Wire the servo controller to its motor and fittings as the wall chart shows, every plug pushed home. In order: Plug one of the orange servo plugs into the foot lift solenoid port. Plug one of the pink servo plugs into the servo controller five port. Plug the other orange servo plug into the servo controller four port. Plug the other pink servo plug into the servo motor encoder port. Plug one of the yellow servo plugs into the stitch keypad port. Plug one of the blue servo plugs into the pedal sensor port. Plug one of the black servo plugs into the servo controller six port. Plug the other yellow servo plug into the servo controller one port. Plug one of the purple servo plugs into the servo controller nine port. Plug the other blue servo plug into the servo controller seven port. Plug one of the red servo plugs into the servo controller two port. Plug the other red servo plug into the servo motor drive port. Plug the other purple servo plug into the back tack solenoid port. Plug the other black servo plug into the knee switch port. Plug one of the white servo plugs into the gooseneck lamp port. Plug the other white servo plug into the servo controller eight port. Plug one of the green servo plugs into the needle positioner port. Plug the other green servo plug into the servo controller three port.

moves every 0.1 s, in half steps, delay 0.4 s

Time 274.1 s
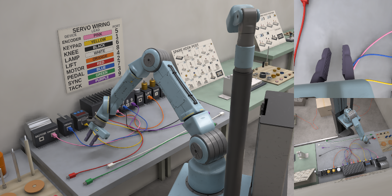C524 R422701582443577472426466558025e505603580

R482532458486508494500
R488522482
hold
hold
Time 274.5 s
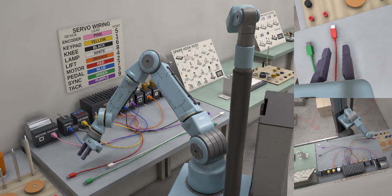C524 R418704555441570461441495581025e503606581

hold
R488532488486500498500
R476562476474500496500
R474564476478500496500
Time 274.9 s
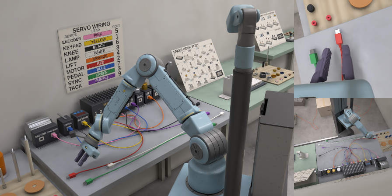C524 R416708551441570459443500582025e499611583

R482544480
R492522490
hold
hold
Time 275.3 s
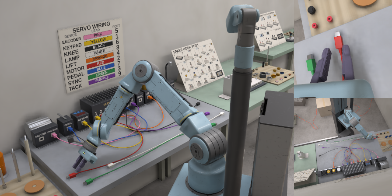C524 R413715549442566453443509582025e495619585

R498504500498500500475
hold
hold
hold
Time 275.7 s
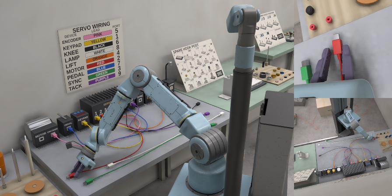C524 R411720546442565450443512582025e492626587

hold
hold
hold
hold
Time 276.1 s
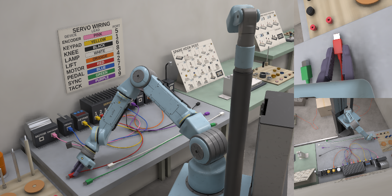C524 R411720546442564450443513581016e492626587

R498472502504506498500
R494440506506516494500
R486430520510530486500
R472442540514544480500
R464458550510550480500
